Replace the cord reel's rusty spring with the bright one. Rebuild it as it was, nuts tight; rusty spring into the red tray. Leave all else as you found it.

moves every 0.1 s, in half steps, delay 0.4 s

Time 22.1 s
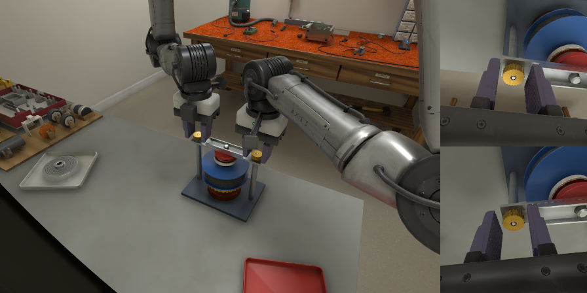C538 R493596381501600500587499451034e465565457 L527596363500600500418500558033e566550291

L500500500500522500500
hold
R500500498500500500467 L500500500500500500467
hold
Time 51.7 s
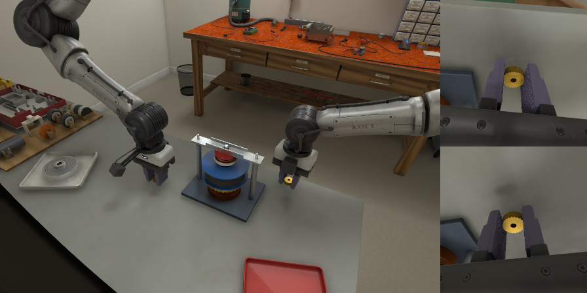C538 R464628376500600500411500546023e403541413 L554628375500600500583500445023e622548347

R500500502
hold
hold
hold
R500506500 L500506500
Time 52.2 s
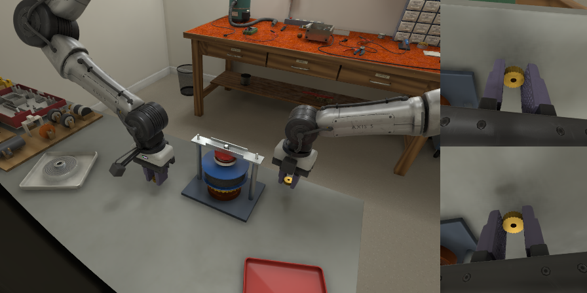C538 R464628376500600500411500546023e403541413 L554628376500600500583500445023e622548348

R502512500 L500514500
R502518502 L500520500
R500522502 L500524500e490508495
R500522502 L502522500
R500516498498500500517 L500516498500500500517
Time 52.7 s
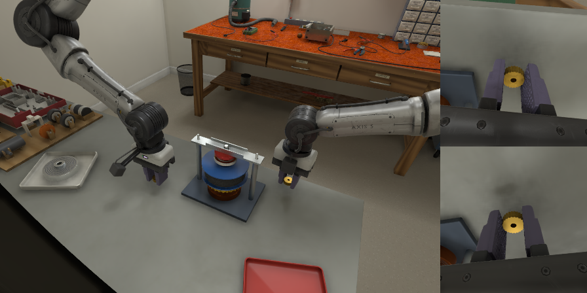C538 R464629376500600500411500546023e404541413 L554629376500600500583500445023e622548348

L500508500
R500502500
hold
hold
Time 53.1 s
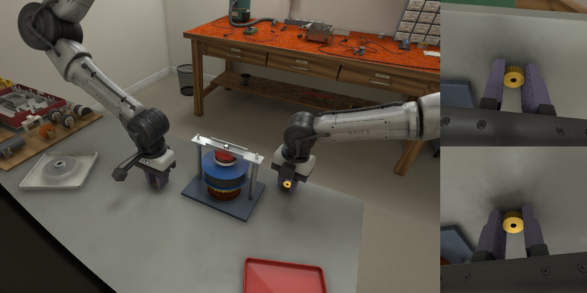C538 R464633376500600500411500546023e405543413 L554633376500600500583500445023e620549347

hold
R500498500 L500498500
R500486500 L500488500
R500472500500502500506 L502476500
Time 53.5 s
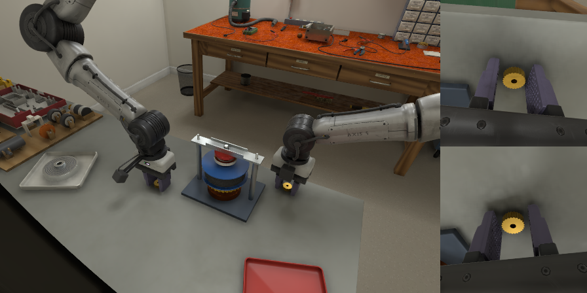C538 R464634376500600500411500546040e406544413 L554634376500600500583500445039e620550347

R504452498500506500500 L500456500
R508438495500510500500 L500444500
R513438491500522500500 L500448500
R519450487502532500500 L500464500500506500500
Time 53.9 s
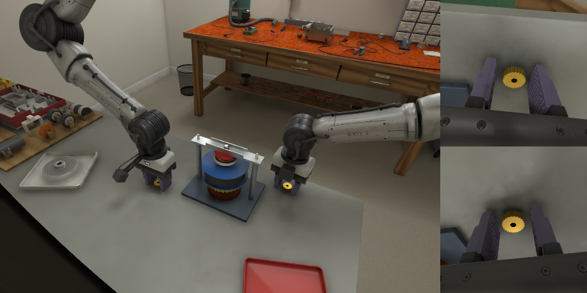C538 R465633376500600500411501546040e405543413 L554633376500600500583500445040e620549347

R525458486502538500500 L500482498500530500500
R525458484500538500500 L500494498500558500500e485508457
R525458484500538500500 L500500500500586500500
R525458484500538500500 L500502500500604500500
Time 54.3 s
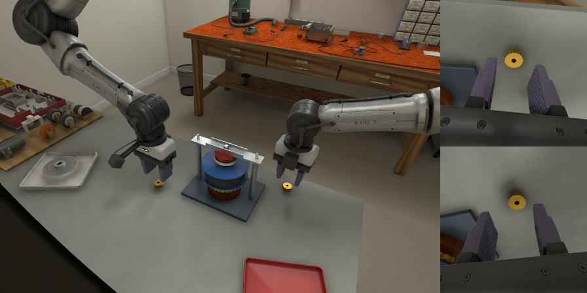C538 R466621375500600499415501553046e403540414 L554623376500600500583500445040e624546347

R527458486500538500500 L500502500500614500500
R525460486500538502500 L500500500500616500500e461516437
R527462488500538502500 L500500500500616500500
R531460488500538500500 L500500500500612498500
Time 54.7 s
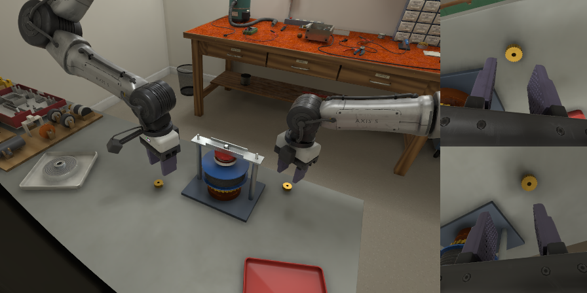C538 R471612372500600500433500574046e405543414 L554621376500600500557500418040e622547339

R533462491500538498500 L500500500500598498500
R534466495500536500500 L500500500500578500538
R538468497500536500500 L500498502498546496500
R542470499500538500500 L498492504495520492500
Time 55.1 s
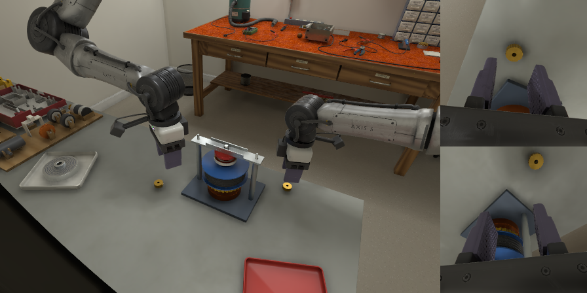C538 R476604370499600500456500590046e409546413 L554621376500600500478500402040e614550327

R544472503500538500500 L495486510489510489500e475518512
R544476505500538500500 L495482510483512485500
R545480507500538500500 L493480515479514482500
R547484512500538500500 L491476515476516480500
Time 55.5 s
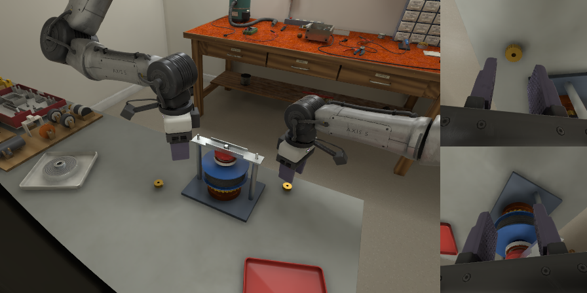C538 R484596368500600500481500598046e415551412 L554621375501600499429500429040e609552320

R547486514500536500500 L491474515474516480500
R545490515500536500500 L491474513475516482500
R537494511500528500500 L491478513477514486500e473522544
R527498510500520500500 L491482513483510489500e498512558
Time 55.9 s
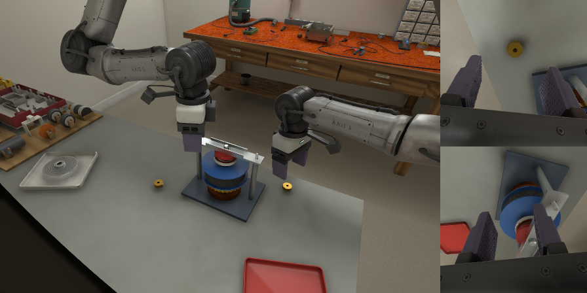C538 R493591369500600500509500600046e425558413 L553618378510599488423500436076e603557325

R519500507500514500500 L487484515485508493500e546494603
R517500509500514500500 L495482508483510489500e573476637
R519498509500514500500 L501478508477514486500e559470642
R517498507500512500500 L497474508471516484500e532470630
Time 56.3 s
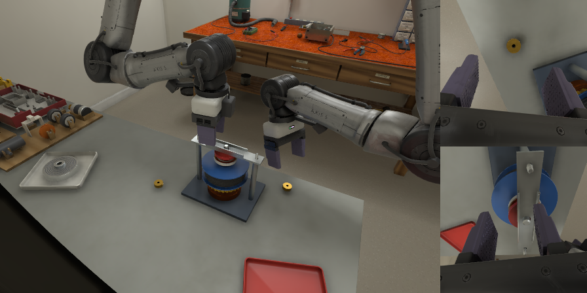C538 R502589372500600500533500594046e435563415 L551612380520593469416500445078e595562333

L489472513469518486500e513472615
R502500502500502500500 L489472515469518486500e503474598
R500500500 L487472513469518488500e496478581
L487470513469518490500e493480569
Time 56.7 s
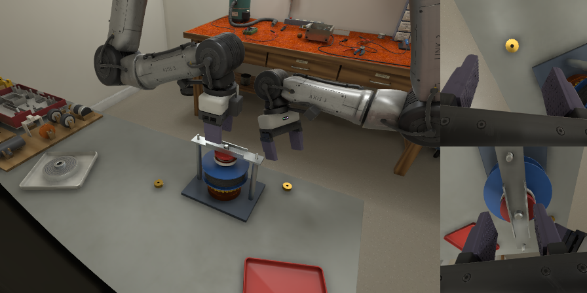C538 R506589374500600500543500590046e440565417 L549609382525587457413501451078e605559357

L487470515469518490500e491480561
L487470515469516490500e490482553
L487472515471516492500e489484545
L489476513475514494500e493486535
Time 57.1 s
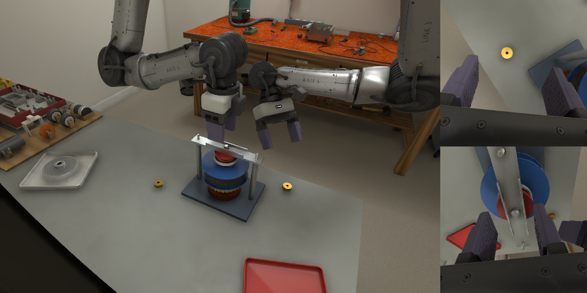C538 R507588374500600500546500589046e442566417 L547603385527572436407501462078e606554378

L493484509482510495500e496488526
L496490504490506499500e497492518
hold
L500500500498500500500
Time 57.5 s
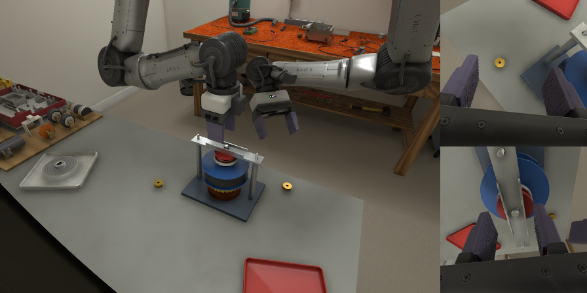C538 R507589374500600500546500589046e442566417 L544597388522555420404500473078e604550389

hold
L500500500
R502504500
R506514498
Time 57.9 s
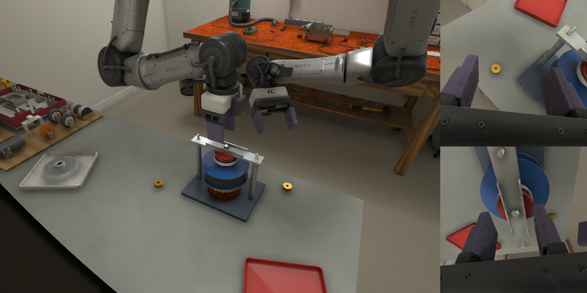C538 R507589374500600500546500589046e442566417 L544594390519547414402500478078e604548393

R510524495
R516536493
R516542493
R510536495
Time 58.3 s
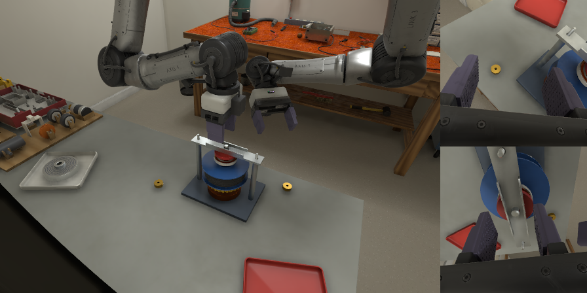C538 R507589374500600500546500589046e442566417 L544594389519547414402500478078e604548393

R502524498
hold
hold
R500500500500500500460
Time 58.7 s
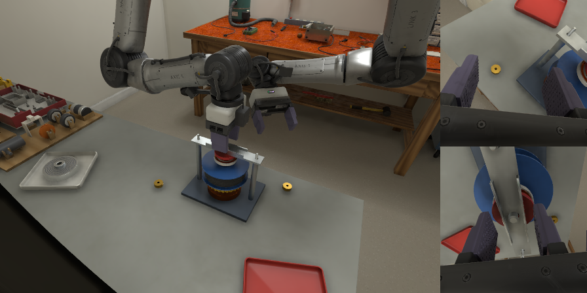C538 R510596373500600500546500589046e443566417 L544594389519547414402500478078e604548393

R500500500500500500460
R500500500500500500460
hold
R500500500500500500460
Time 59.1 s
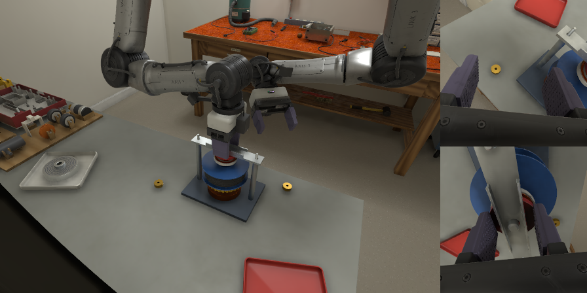C538 R510599373500600500546500589046e443566418 L544594389519547414402500478078e604548393

R500500500500500500467
hold
hold
hold
R500492500
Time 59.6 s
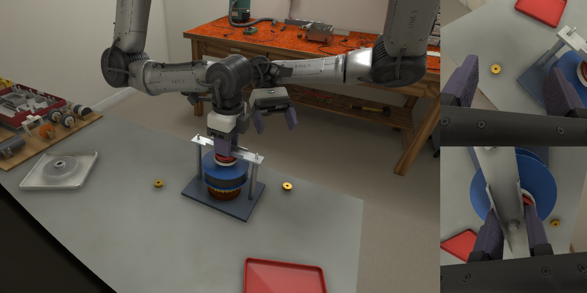C538 R510599373500600500546500589028e443566418 L544594389519547414402500478078e604548393

R500480500
R500466500
R500456500
R495454508500496500500 L498500498500502500500
R488458523500490500500 L494500498500506500500e505494508
R473476544500480502500 L490502497500510500500e507490510
